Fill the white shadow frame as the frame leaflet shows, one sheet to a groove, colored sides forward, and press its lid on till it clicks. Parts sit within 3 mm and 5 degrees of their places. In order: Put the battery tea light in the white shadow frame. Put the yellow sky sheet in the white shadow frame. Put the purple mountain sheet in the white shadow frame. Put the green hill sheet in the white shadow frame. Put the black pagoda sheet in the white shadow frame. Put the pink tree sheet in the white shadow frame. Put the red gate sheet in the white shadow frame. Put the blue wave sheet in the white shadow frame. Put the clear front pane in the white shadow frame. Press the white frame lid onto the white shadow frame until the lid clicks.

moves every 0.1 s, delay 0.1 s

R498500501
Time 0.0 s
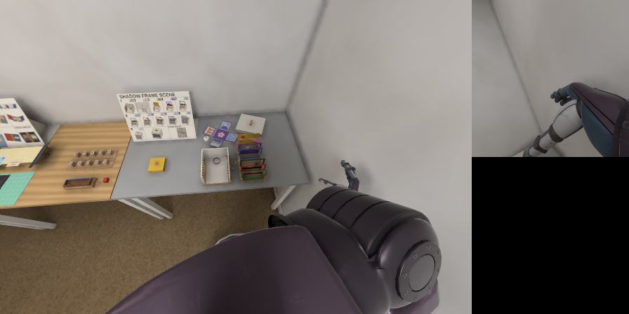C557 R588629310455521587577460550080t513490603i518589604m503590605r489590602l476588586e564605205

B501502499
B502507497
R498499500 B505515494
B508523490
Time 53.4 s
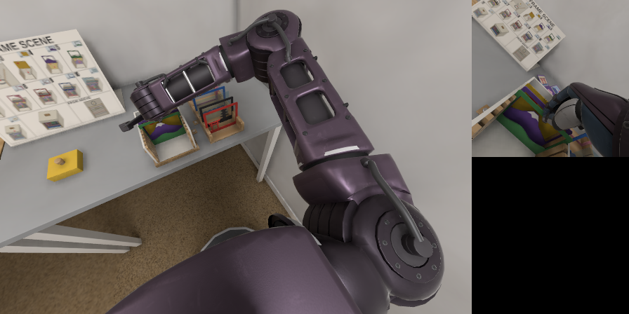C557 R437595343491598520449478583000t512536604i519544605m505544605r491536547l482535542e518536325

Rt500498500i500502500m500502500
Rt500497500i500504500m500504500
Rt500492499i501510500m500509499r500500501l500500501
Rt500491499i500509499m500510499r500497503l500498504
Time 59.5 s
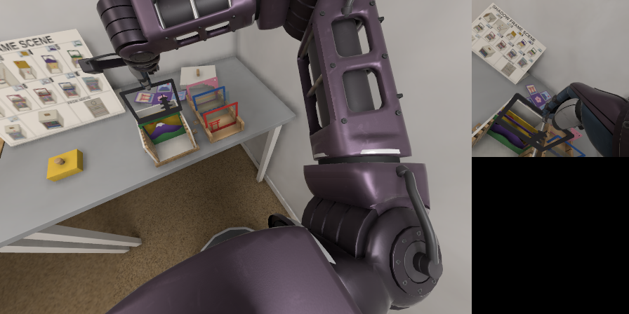C557 R442564341484598513456481588000t512536604i520544606m505544605r492536547l481535542e528516320

hold
hold
hold
R499502500499502502500
R498504501498505503500
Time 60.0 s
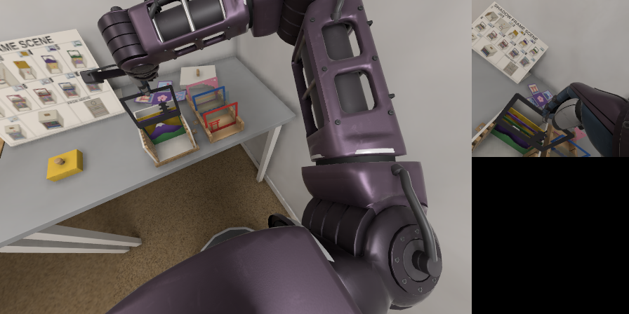C557 R441567340484598513456481588000t512536604i520543606m505544605r492536547l481535542e526518321

R498505501
R499505500499502501500
R499506499e499500500
R500507499
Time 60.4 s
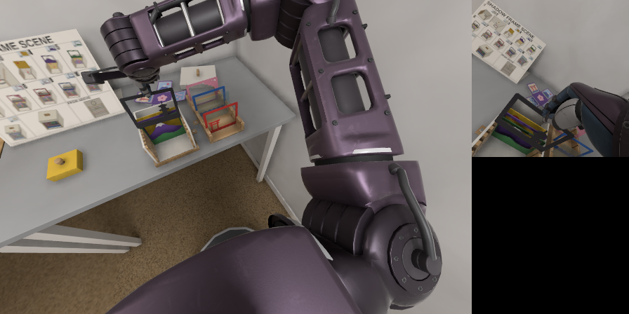C557 R441569341481598512460481590000t512536604i520543606m505544605r492536547l481535542e525519321

R501507499
R502507500
R501509499501500499500
R499511498i493476486
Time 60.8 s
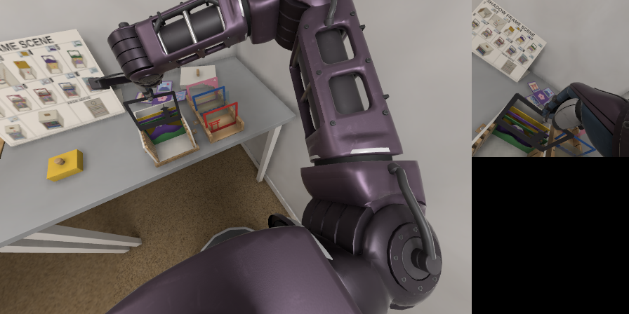C557 R441572341481598512460481590000t512536604i520543606m505545605r492536547l481535542e525520322

R498508497501500499500
hold
R499500499
hold
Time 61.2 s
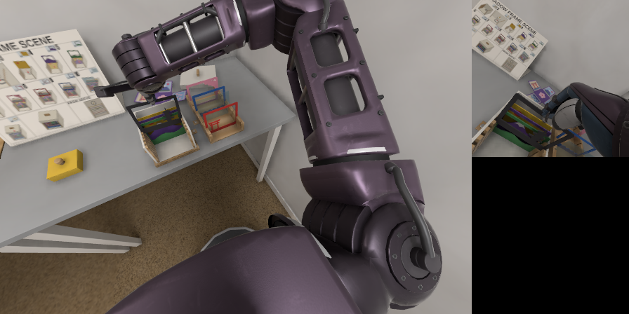C557 R441575341482598513460481590000t512536604i520543606m505545605r492536547l481535542e524521322

hold
R496512497502500496500
R493525495503501493500
R493537495503501494500e478515501
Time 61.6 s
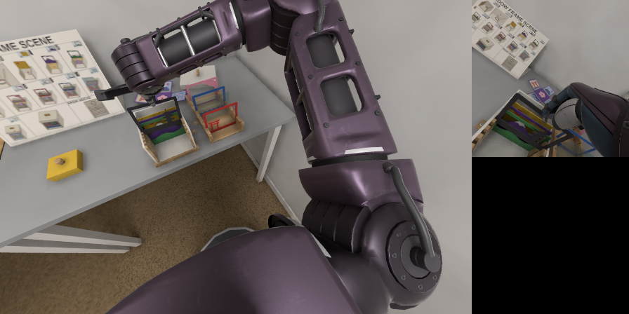C557 R440578341485598514460481590000t512536604i520543606m505545605r492536547l481535542e523522322

R496541497e484519503
R499536498501500499500
R500526499
R499513498
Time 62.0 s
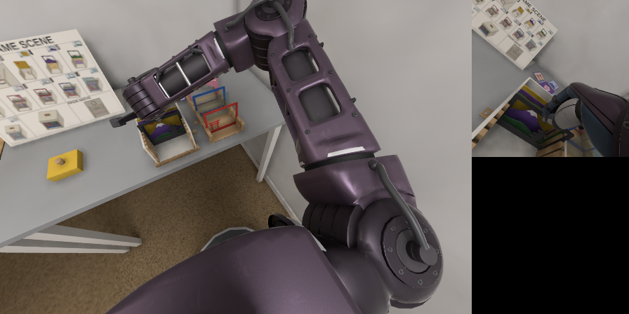C557 R439592340490598516460481589000t512536604i520543606m505545605r492536547l481535542e516529323

R499505498
Rt508538474i493475485m498481488
R500500499
hold
hold
